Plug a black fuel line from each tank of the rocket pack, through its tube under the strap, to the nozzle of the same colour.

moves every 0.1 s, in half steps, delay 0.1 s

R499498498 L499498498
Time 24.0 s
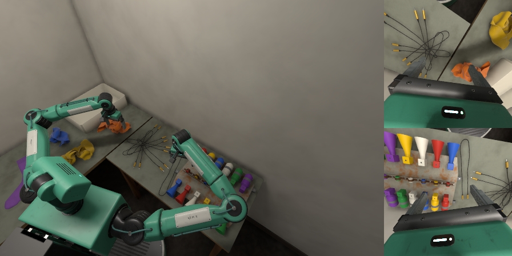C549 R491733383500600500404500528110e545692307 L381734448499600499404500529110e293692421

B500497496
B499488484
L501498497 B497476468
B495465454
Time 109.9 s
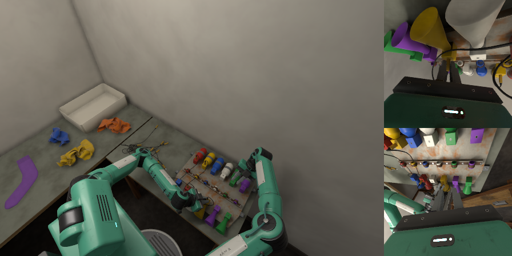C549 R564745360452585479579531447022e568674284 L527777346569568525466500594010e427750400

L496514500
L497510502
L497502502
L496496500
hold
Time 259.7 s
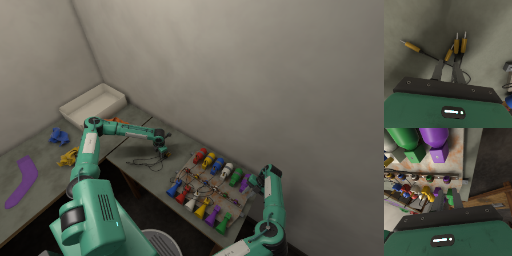C549 R581767349452585478579531446022e572688280 L449790429495600495564500423025e364705420

L501520502510504489490
L504516491
L510508478502502496500
L510512478
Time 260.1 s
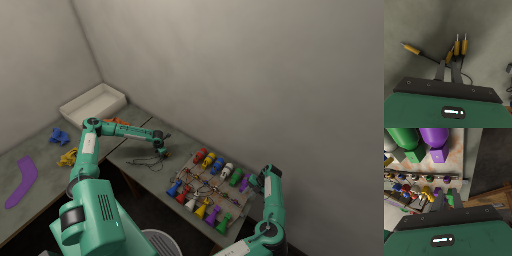C549 R580767349452585478579531446022e572688280 L449792429500600500563500423016e362706419

L504518488
hold
L501520497498500501484
hold
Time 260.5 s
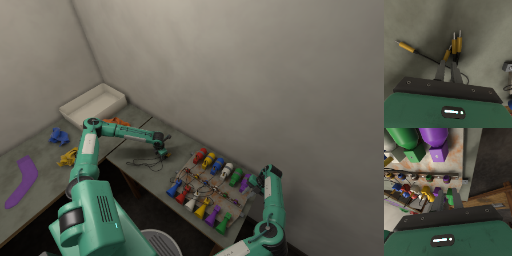C549 R580767349452585478579531446022e572688280 L450791426500600501563501422016e363706420

hold
L502520499
hold
hold
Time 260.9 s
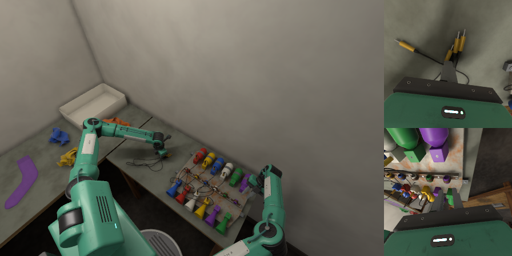C549 R580767349452585478579531446022e572688280 L450791426499600501563501422000e363706420

L502520499497500499525
hold
hold
hold
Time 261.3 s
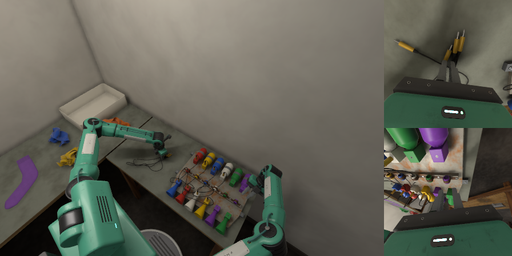C549 R581767349452585478579531446022e572688280 L451791426500600501563501422019e364706420

L499516498
L499508498
L497496499
L496486498
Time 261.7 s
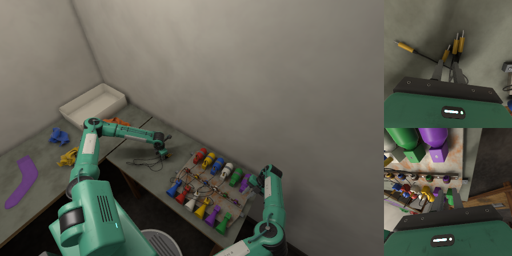C549 R581767349452585478578531446022e572688280 L451792426499600501563501422025e364706420

L498478497
L500480496
hold
hold
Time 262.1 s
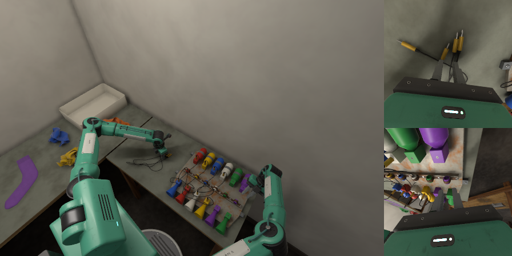C549 R581767349452585478579531446022e572688280 L451789426500600500563500422025e362705420

hold
hold
hold
L494508509500502500500
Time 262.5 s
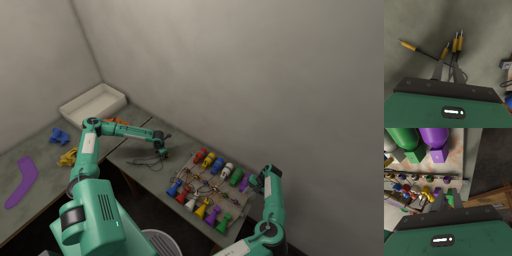C549 R581767349452585478579531446022e572688280 L451789426500600500563500422025e362705419

L491518520
L491526520501502497500
L495526510501502497500
L497516502
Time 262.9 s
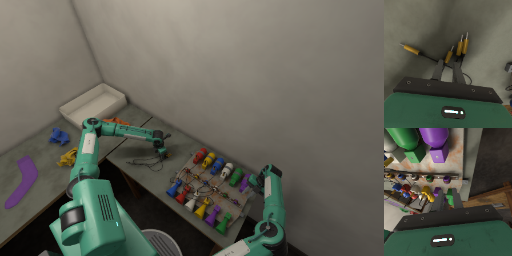C549 R581767349452585478579531446022e572688280 L449792429500600500562500421025e362706419

hold
L498508501501500502475
hold
hold
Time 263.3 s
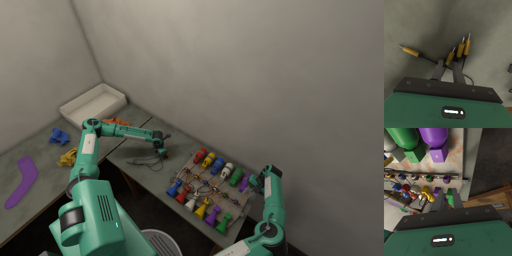C549 R581767349452585478579531446022e572688280 L449793430500600500562500421022e362707419

L498508497
hold
hold
hold
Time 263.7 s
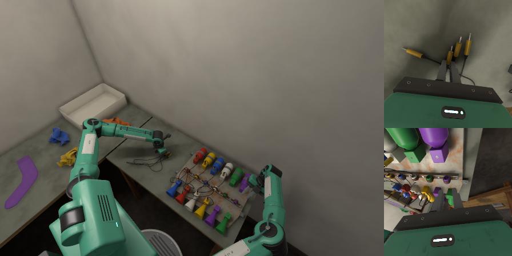C549 R581767349452585478579531446022e572688280 L449793430500600500562500421010e362707419

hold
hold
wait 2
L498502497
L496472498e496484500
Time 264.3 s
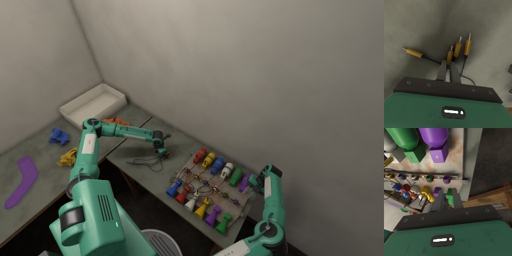C549 R581767349452585478579531446022e572688280 L449793430500600500562500421010e362707419

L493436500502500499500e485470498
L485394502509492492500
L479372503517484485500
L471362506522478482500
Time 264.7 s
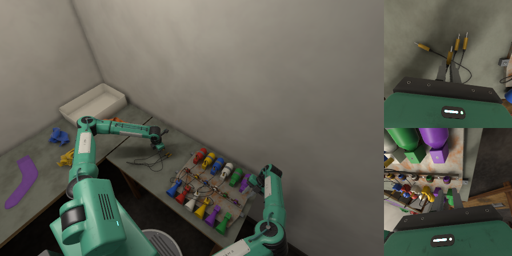C549 R581767349452585478578531446022e572688280 L447778431504600505565501424011e357702418

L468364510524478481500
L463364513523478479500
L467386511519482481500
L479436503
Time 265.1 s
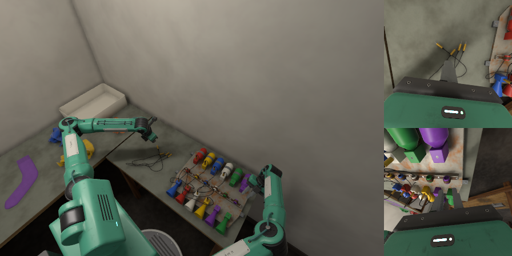C549 R581767349452585478578531446022e572688280 L440750433516596523576503435000e341696411

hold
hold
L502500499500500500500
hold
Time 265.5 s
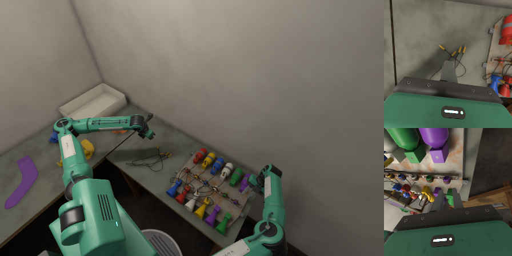C549 R581767349452585478578531446022e572688280 L439745434518595526578502437000e336695408

L498498497500500500525
L504514495498502504500
L510542494492506507500
L517570494487510513500
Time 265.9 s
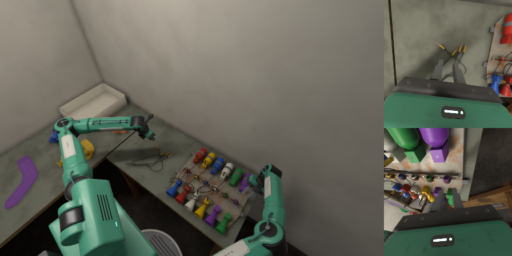C549 R580767349452585478579531446022e572688280 L439747433517596524577503436025e337695408

L523592491484514517500
L524604490481516519500
L522608489480516517500e565520531
L515606491480514514500
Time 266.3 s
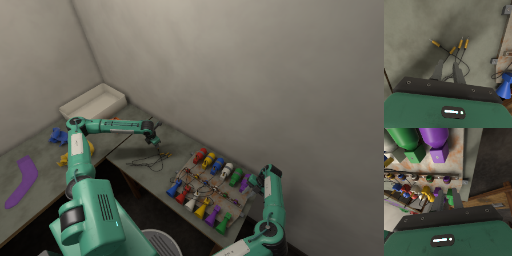C549 R581767349452585478579531446022e572688280 L444768432507599510570502428025e347699414

L509600492486512511500
L505584492491508508500
L502558496
L501532497
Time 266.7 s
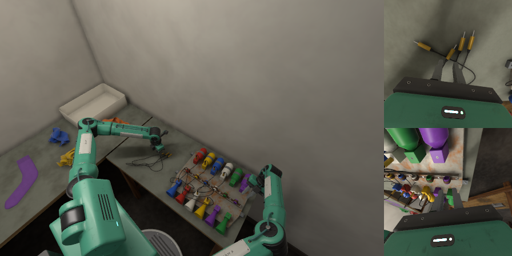C549 R581767349452585478579531446022e572688280 L445788431500600500564500423025e357704418

hold
hold
hold
hold
hold
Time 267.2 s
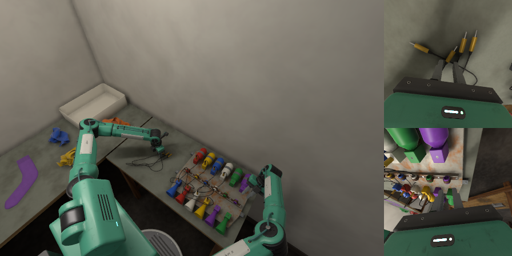C549 R581767349452585478579531446022e572688280 L446790431500600500564500423025e358706418

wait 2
L500498500
hold
L499498498
hold
L499498498500500500496
L500494500496512505500
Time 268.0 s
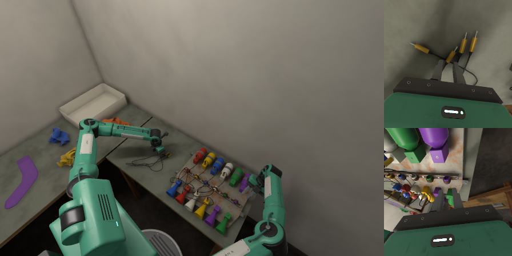C549 R581767349452585478579531446022e572688280 L445790431500600500564500423025e358706418

L499490503489532516500
L499494503490544518500
L500506500495544510500
L499514498499530503500
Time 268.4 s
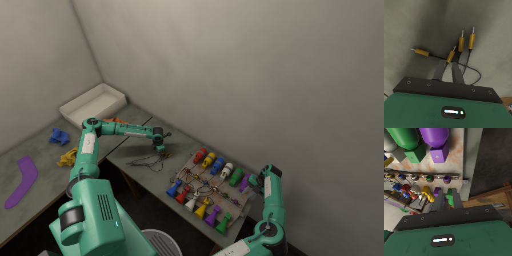C549 R581767349452585478579531446022e572688280 L446790432491600495548500412021e363706420

L496514498
L499510498500502500500e511500503
L499506498
hold
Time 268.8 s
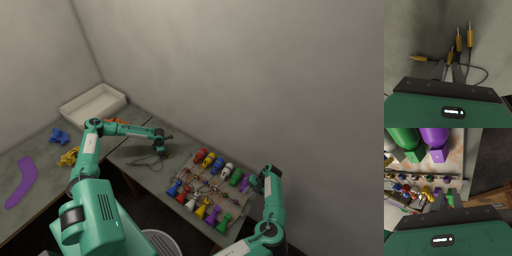C549 R580767349452585478579531446022e572687280 L445793432489599496536500407021e364707420

L499500498500500500479
hold
hold
hold
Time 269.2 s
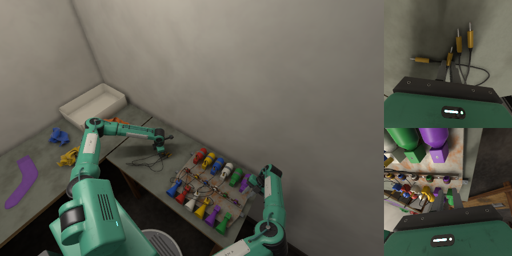C549 R581767349452585478579531446022e572687280 L445793432490599496536500407010e365706420

hold
hold
hold
L500492496
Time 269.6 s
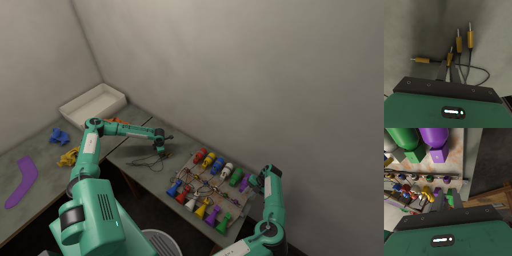C549 R581767349452585478579531446022e572687280 L445793432490599496536500407010e365707420

L498464497
L495428499502498499500
L489394502512488493500
L483374503521478485500
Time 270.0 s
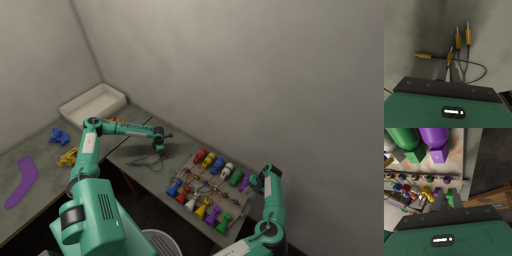C549 R581767349452585478579531446022e572687280 L445786432490599496537500407010e362704419

L476364507525470480500e430460477
L472362508527468479500e431464471
L469366507526470477500e436472468
L466364506525470476500e434478465
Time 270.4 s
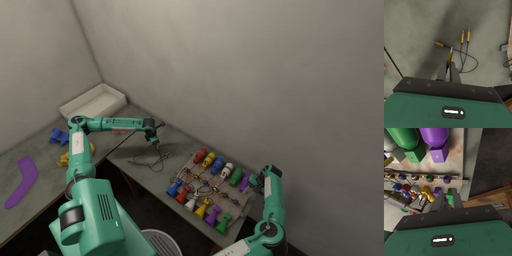C549 R580767349452585478578531446022e572687280 L440759434502599513554510417010e347696414

L465364507522470475500
L465362507521470473500
L469364507520472471500
L473362505521472469500
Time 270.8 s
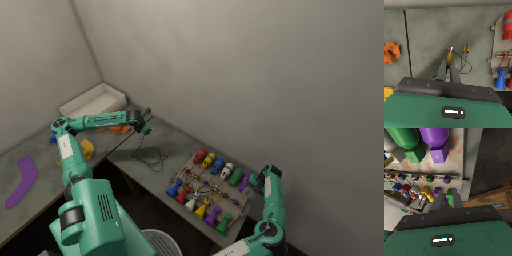C549 R580767349452585478578531446022e572688280 L433730436516594532573511433010e334693406

L478360502520472467500
L482360501519474465500
L487358501518476464500
L488358500517476462500
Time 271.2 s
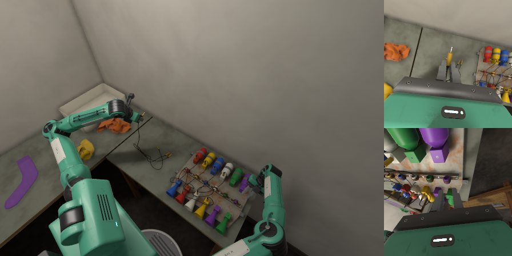C549 R580767349452585478579531446022e572688280 L428701437529582549587500450010e327692401

L492358498517476462500e509476504
L496354498516478460500
L498352497515480458500
L498356497515484458500
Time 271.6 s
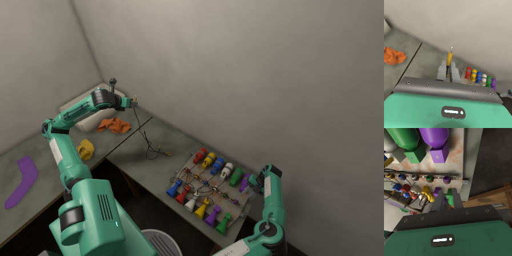C549 R580767349452585478579531446022e572688280 L426671437540565564591479464010e328688402

L498354497519492465500
L497352495526498473500
L499354494529500478500e528458511
L500352493530502480500e528454508
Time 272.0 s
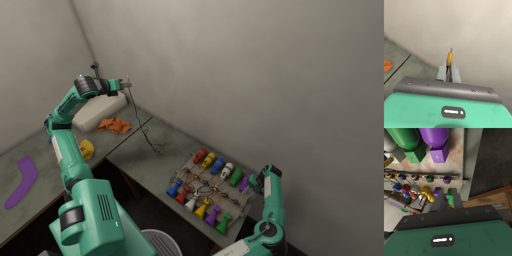C549 R580767349452585478579531446022e572688280 L426640437549545575586461467010e334681405

L500352493528502481500
L499358494526502482500
L500382496517500490500
L500412496
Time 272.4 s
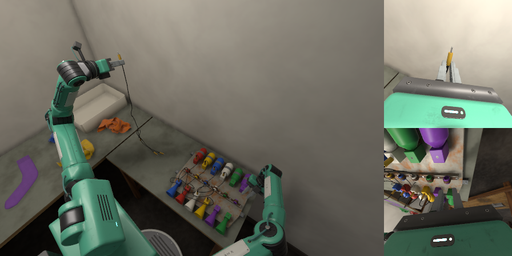C549 R580767349452585478579531446022e572688280 L426610437555522580579456457010e341671407

L502450496
L501482497502500499500
hold
L498500497
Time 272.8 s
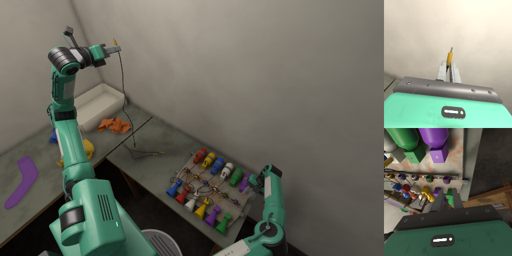C549 R581767349452585478579531446022e572688280 L426598437555519581579457456010e347664407

hold
hold
L501498495
hold
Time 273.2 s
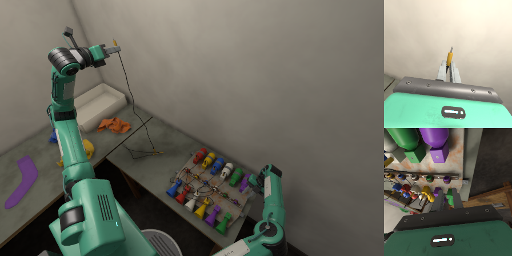C549 R580767349452585478579531446022e572688280 L426598437556518581579456456010e346664407

hold
L500498496
hold
hold
